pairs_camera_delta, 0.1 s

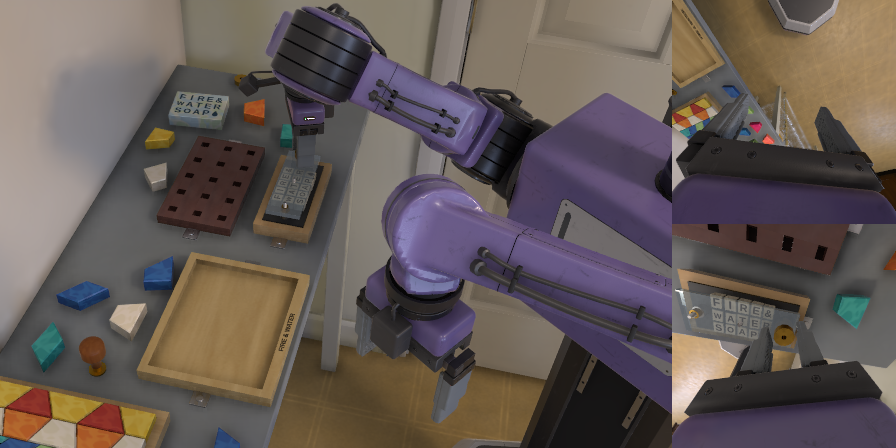R -55 -121 1392, -5 70 71, -19 -71 68, 36. L 70 148 833, -5 70 71, 68 55 -49, 94. Camera 973, 5 -70 -71

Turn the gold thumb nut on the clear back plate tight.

R: position x=+0 y=+0 z=+0 rotation rx=+1.7 ry=-24.5 rz=-24.9 | L: position x=+0 y=+0 z=+0 rotation rx=+0.0 ry=-0.1 rz=+0.0
